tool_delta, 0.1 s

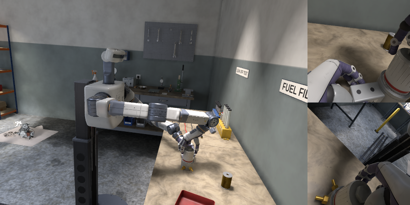R 240 547 1020, 0 100 0, -100 0 -6, 65, tips 14 7 124, 24 87 125, 7 87 125, -10 41 60, -22 40 54. L 251 630 1099, -11 64 -76, -99 0 15, 28, tips 16 -25 124, 25 -68 125, 7 -68 125, -10 -43 56, -22 -42 51. Base. Camera 1531, 2 26 97, 100 -7 0

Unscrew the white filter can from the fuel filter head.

R500500500500500522498t500500500i500498500m500499500r500499505l501500504 L499500500500500500485t501467487i497516496m499513495r500500500l501501501
